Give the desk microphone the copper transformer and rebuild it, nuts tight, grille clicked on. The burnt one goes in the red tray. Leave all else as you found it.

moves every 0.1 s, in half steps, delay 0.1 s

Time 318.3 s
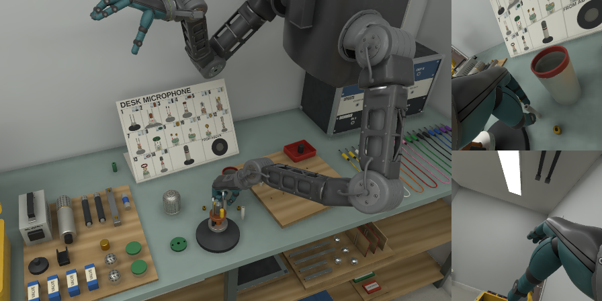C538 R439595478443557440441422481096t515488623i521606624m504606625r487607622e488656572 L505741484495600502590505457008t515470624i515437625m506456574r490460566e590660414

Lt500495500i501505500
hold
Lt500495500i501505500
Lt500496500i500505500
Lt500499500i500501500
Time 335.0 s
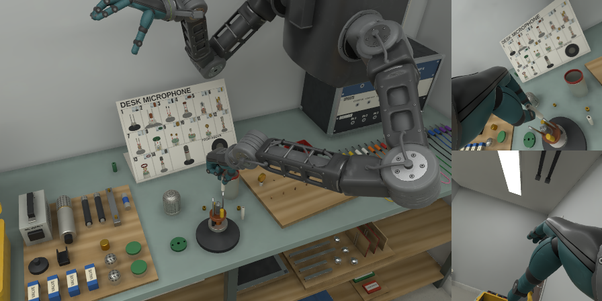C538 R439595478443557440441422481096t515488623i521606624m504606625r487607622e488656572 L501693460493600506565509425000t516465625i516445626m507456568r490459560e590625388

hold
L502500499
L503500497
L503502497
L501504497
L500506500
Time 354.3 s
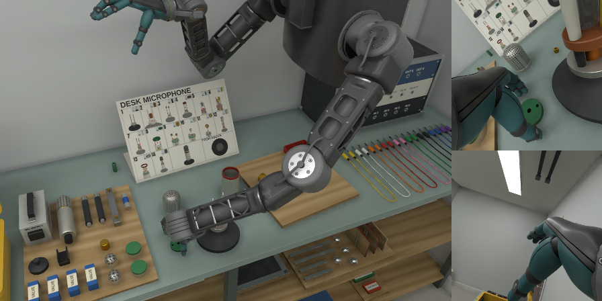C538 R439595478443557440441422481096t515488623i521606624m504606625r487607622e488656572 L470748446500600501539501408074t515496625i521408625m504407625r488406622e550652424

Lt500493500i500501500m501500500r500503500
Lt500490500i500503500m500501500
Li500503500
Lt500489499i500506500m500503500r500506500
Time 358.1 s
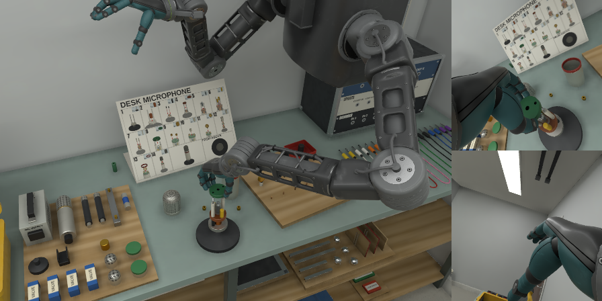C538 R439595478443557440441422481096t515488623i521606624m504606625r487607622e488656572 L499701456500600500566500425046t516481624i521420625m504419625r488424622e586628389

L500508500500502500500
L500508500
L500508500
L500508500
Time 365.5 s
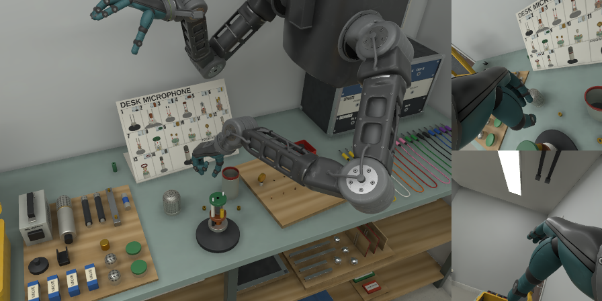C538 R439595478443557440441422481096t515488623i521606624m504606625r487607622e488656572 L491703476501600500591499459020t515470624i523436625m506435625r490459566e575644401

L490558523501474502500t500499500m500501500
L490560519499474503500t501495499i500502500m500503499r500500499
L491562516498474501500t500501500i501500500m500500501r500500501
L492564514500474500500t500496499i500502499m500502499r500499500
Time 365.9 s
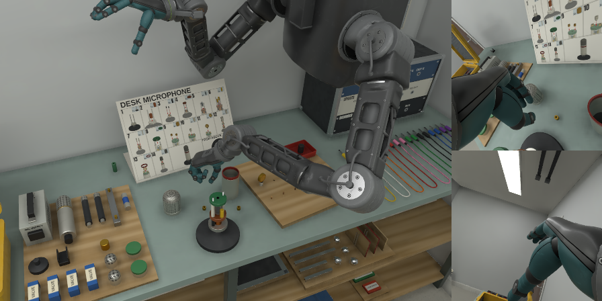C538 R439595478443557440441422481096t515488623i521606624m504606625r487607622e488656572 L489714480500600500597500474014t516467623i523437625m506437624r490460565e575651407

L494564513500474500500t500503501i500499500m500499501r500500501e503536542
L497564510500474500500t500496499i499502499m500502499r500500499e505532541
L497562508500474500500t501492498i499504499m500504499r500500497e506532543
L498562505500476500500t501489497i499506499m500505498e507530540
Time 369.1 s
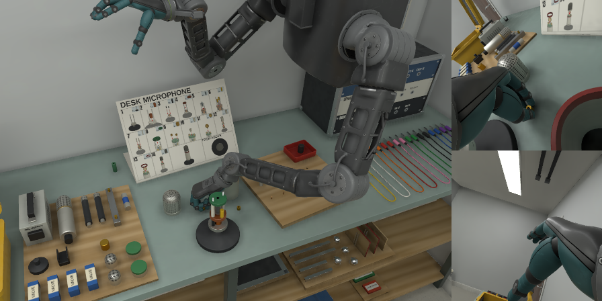C538 R439595478443557440441422481096t515488623i521606624m504606625r487607622e488656572 L487749485500600500600500507005t515463625i524443626m506443626r490460566e577668430

Lt501486497i499503498m500505498r500500497
Lt501487496i499505498m499506497
Lr500500497
Lt501491497i499504498r500500497
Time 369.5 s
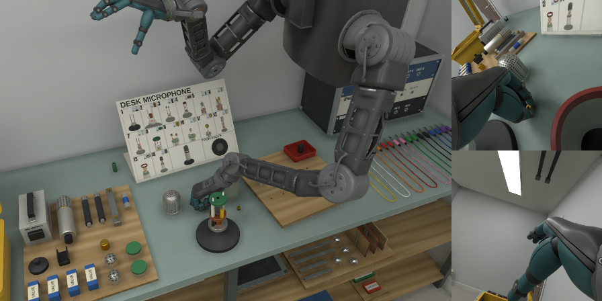C538 R439595478443557440441422481096t515488623i521606624m504606625r487607622e488656572 L487749485500600500600500507003t515461625i524443626m506443626r490460564e577668430

Lm500505498
Lr500500497
Lt500491497i499505499r500499497
L500498500
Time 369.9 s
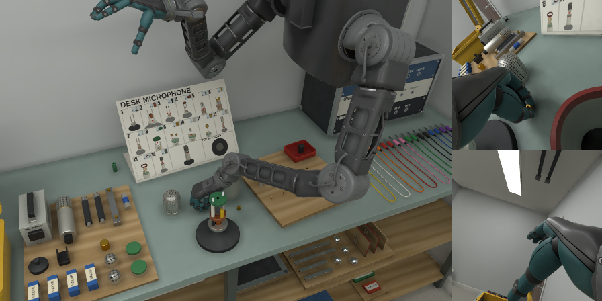C538 R439595478443557440441422481096t515488623i521606624m504606625r487607622e488656572 L487749485500600500600500507003t515461625i524443625m506443626r490460561e577668430

L500484500
L502466499r500499498
L501438497e501486474
L502416495e499482464
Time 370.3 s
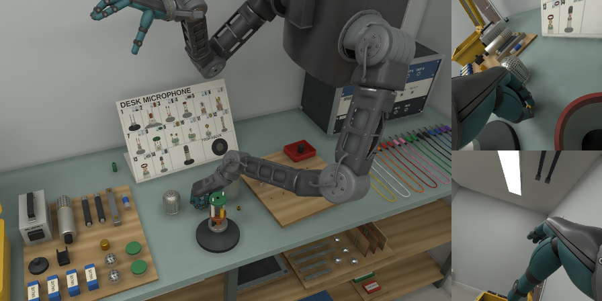C538 R439595478443557440441422481096t515488623i521606624m504606625r487607622e488656572 L488744485500600500600500507003t515461625i524443626m506443626r490458558e577666428

L503398490e501478459
L506396483t501490497i499505498m500506498r500499499e504478460
L508396476t501489496m500507497e505472457
L509398469t501488496i498506498e506470455
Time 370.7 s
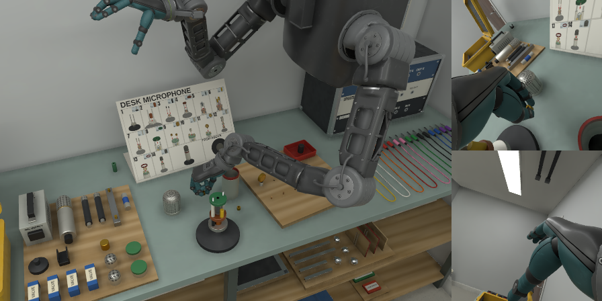C538 R439595478443557440441422481096t515488623i521606624m504606625r487607622e488656572 L488727483499600500600501507003t515461625i524443626m506443626r490458557e578663421

L512400459e509466451
L515406449e514462447
L519416437e523456444
L521428426e533448440
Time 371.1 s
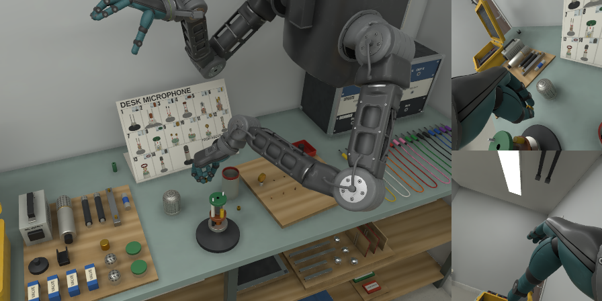C538 R439595478443557440441422481096t515488623i521606624m504606625r487607622e488656572 L491704474499600501600501507003t515461625i523443626m506443626r490457556e581654408

L522448419e542446443
L522470419e546446448
L518500435t500491497i499504498m500505497
L511522457
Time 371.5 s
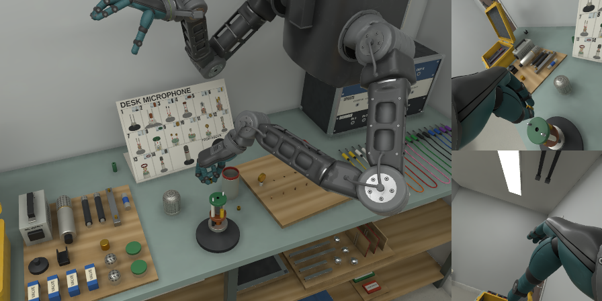C538 R439595478443557440441422481096t515488623i521606624m504606625r487607622e488656572 L494695459499600500600501507003t515461625i523443626m506443626r490457556e588646400

L504532481m500505498
L502528495
L500516500
hold
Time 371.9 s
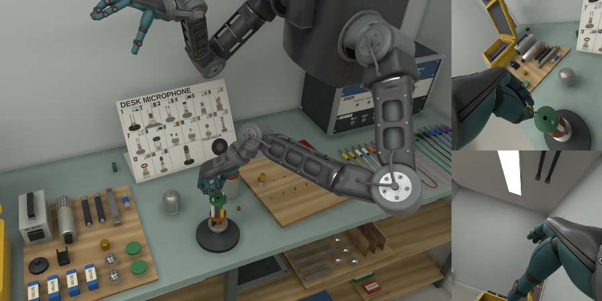C538 R439595478443557440441422481096t515488623i521606624m504606625r487607622e488656572 L496700454500600501600500507003t515461625i523443625m507443626r490457556e592643398

hold
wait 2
L500502500
L500506500
L501510502
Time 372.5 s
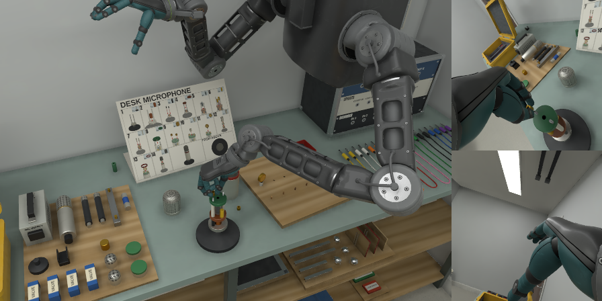C538 R439595478443557440441422481096t515488623i521606624m504606625r487607622e488656572 L496700454500600500600500507003t515461625i523443625m507443626r490457556e592644398

L500510500
L500510500
L500510500
L501508502
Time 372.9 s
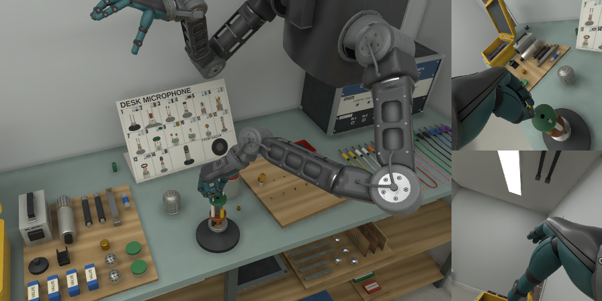C538 R439595478443557440441422481096t515488623i521606624m504606625r487607622e488656572 L496702454500600500600500507003t515461625i523443625m507443626r490457556e592644399

L500506500
L500506500
L500506500
L500506500
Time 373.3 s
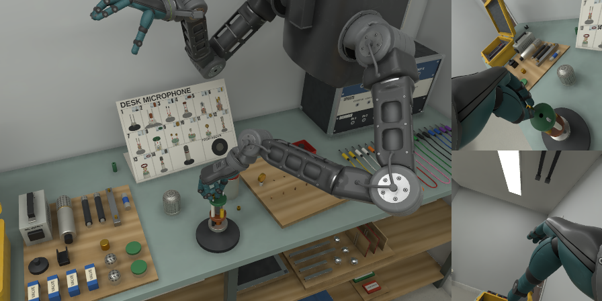C538 R439595478443557440441422481096t515488623i521606624m504606625r487607622e488656572 L496704454500600500600500507003t515461625i523443625m507443626r490457556e592645399

L500506500
L500506500
L500506500t501492498i500504499m499506497
L500506500
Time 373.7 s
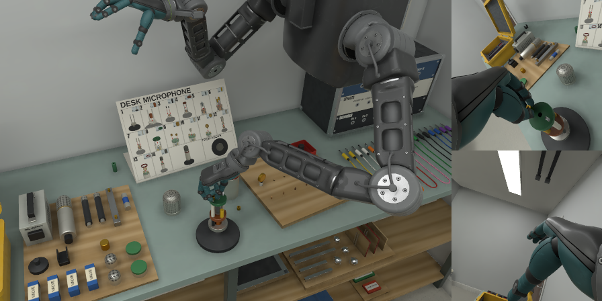C538 R439595478443557440441422481096t515488623i521606624m504606625r487607622e488656572 L496705454500600500600500507003t515461625i523443625m507443626r490457556e593645399

L500506500
L500506500
L500506500
L500500500t500490497
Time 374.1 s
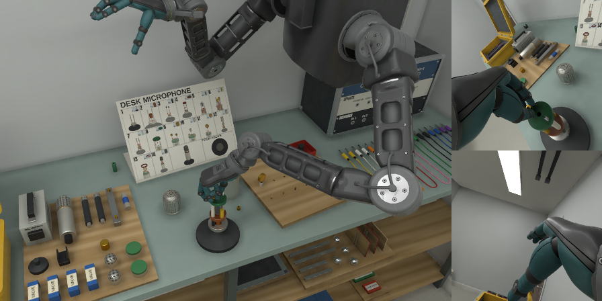C538 R439595478443557440441422481096t515488623i521606624m504606625r487607622e488656572 L496706454500600500600500507003t515462625i524443625m506444625r490457556e593646400

hold
hold
hold
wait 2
L499500498500540500500t500491497
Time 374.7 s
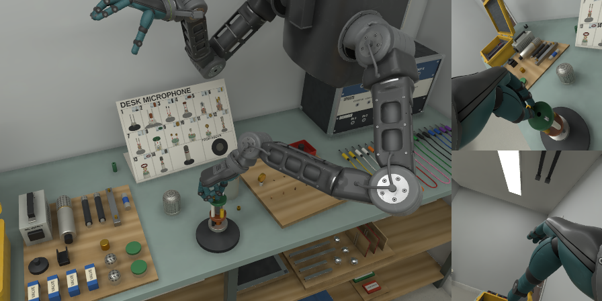C538 R439595478443557440441422481096t515488623i521606624m504606625r487607622e488656572 L496706454500600500600500507003t515462625i524444625m506444625r490457556e593646400

L499502498499580498500m500504499
L499502498499594498500t501489496m500505498
L497502499500586500500i499505498m500506498
L498500501500578500500t501487496e458448475
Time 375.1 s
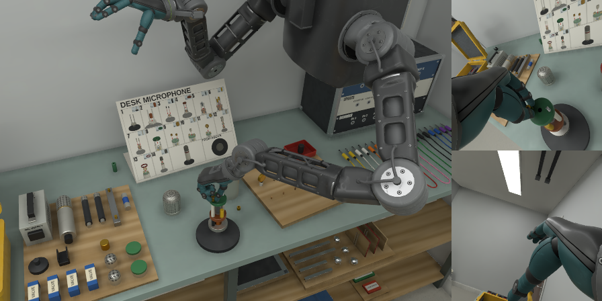C538 R439595478443557440441421481096t515488623i521606624m504606625r487607622e488656572 L496706454501600499591499459003t515462625i524444625m506444625r490457556e591638394

L497500499500576500500t500487496
L497500499502576499500
L496500501502578499500
L496500501502586499500
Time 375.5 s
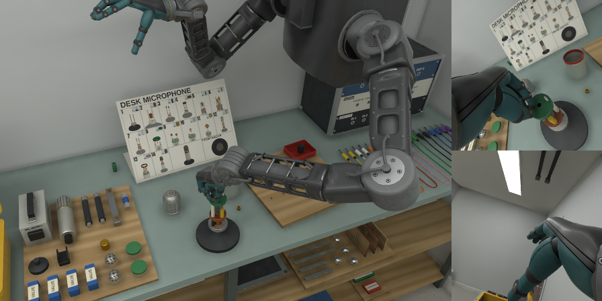C538 R439595478443557440441422481096t515488623i521606624m504606625r487607622e488656572 L495706453500600499553499415003t515461625i524443625m506444626r490457556e580629391

L494500502500596500500
L494500502500604500500
L497500503500610500500
L497500503499614498500e402504546
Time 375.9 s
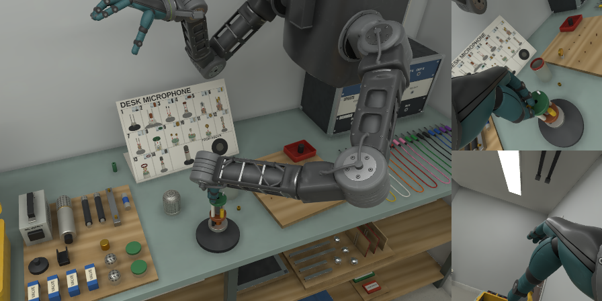C538 R439595478443557440441422481096t515488623i521606624m504606625r487607622e488656572 L495706453500600499495499400003t516461625i525443625m506444625r490457556e570631394

L498500505499616498500
L500500504499616498500e404490552
L500502504499614498500e412482551
L501500504499588498500
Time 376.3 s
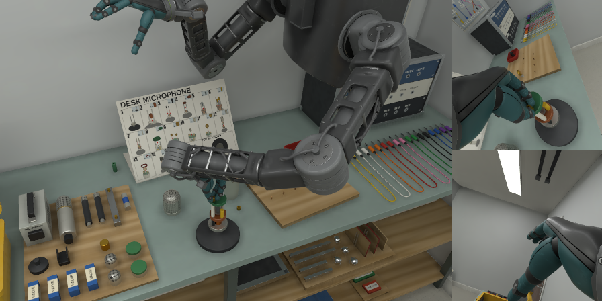C538 R439595478443557440441421481096t515488623i521606624m504606625r487607622e488656572 L495706454499600500425500434003t516461625i525443625m506444626r490457556e552631404

L501500504499544498500
L503502503497512499500
hold
hold
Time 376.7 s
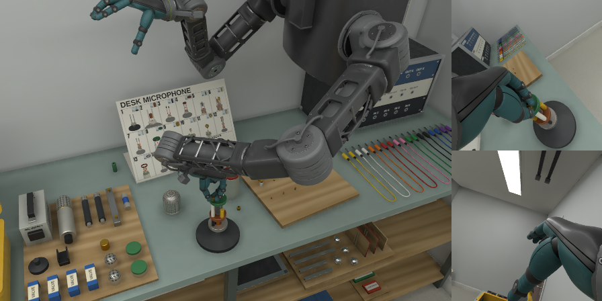C538 R438595478443557440441421481096t515488623i521606624m504606625r487607622e488656571 L494706454500600500409500459003t516461625i525443625m506444625r490457556e544629408

L501500502500498500500t499491497i499504499m500504498
L501500502500494500500t500497499i500501499m500501499
L503500501500490500500t500501500i500499500m500499500
L501498502500484500500t500503500i500496500m500497500
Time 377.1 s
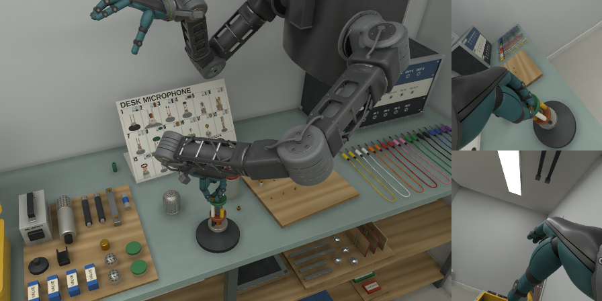C538 R439595478443557440441422481096t515488623i521606624m504606625r487607622e488656571 L495706454500600500410500455005t516463625i525443625m506444625r490457556e544629408

L500498500500450500500t500506500i500494500m500495500
L502498499500412500500t499508499i500492500m500493500r500502504e557504459
L502500495500388500500t499505499i499495500m500496500r500503506
L500500496500384500500i499500500r500502508
